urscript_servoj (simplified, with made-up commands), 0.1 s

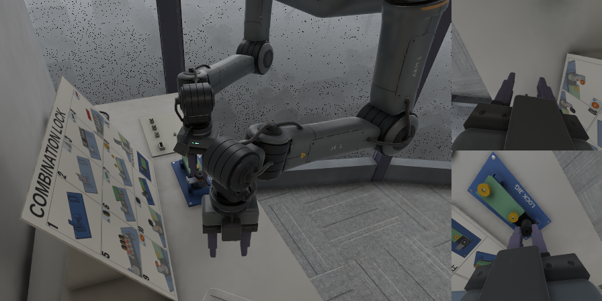R joints 0 -8 -32 92 -48 -99 -159, 322 42 70, 0 0 -100, -85 53 0, 23. L joints -14 3 3 114 18 -101 51, 347 300 90, 0 0 -100, 95 -32 0, 49. Torso joints 562. Base. Camera 495 633 595, -31 -74 -60, -93 37 2
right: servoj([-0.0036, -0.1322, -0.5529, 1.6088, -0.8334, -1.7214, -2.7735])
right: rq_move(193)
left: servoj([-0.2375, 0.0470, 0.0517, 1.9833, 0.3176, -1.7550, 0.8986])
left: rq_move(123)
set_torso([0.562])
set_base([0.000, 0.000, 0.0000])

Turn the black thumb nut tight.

right: servoj([-0.0050, -0.1231, -0.5668, 1.6161, -0.7864, -1.7178, -2.6935])
right: rq_move(217)
